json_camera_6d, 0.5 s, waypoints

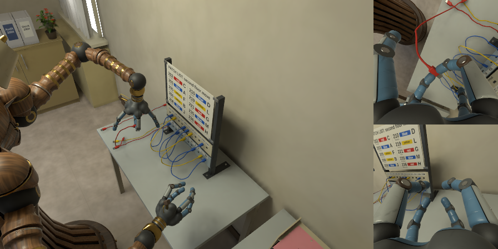R -1 305 1185, 59 -55 59, 53 81 24, 50, tips 0 -34 179, 35 0 179, 0 35 179, -35 0 179. L -274 13 1409, -14 78 61, -27 -62 73, 9, tips 0 14 162, 115 0 177, 0 -15 162, -118 0 177. Base. Camera 2049, 2 -76 -65
{"right": {"position": [-0.001, 0.305, 1.185], "rotation": [0.615, -0.173, -0.769, 0.528, 0.815, 0.239], "gripper": 0.050, "thumb": [0.000, -0.034, 0.179], "index": [0.035, 0.000, 0.179], "middle": [0.000, 0.035, 0.179], "ring": [-0.035, 0.000, 0.179]}, "left": {"position": [-0.274, 0.013, 1.409], "rotation": [-0.953, 0.064, -0.295, -0.269, -0.624, 0.733], "gripper": 0.009, "thumb": [0.000, 0.014, 0.162], "index": [0.115, 0.000, 0.177], "middle": [0.000, -0.015, 0.162], "ring": [-0.118, 0.000, 0.177]}, "base": [0.000, 0.000, 0.000]}

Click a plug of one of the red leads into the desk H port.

{"right": {"position": [-0.104, 0.234, 1.279], "rotation": [0.761, -0.184, -0.622, 0.462, 0.828, 0.319], "gripper": 0.050, "thumb": [0.000, -0.034, 0.179], "index": [0.035, 0.000, 0.179], "middle": [0.000, 0.035, 0.179], "ring": [-0.035, 0.000, 0.179]}, "left": {"position": [-0.218, 0.023, 1.473], "rotation": [-0.582, 0.647, -0.492, -0.813, -0.445, 0.376], "gripper": 0.000, "thumb": [0.000, 0.006, 0.157], "index": [0.115, 0.000, 0.177], "middle": [0.000, -0.001, 0.152], "ring": [-0.117, 0.000, 0.177]}, "base": [0.000, 0.000, -0.001]}
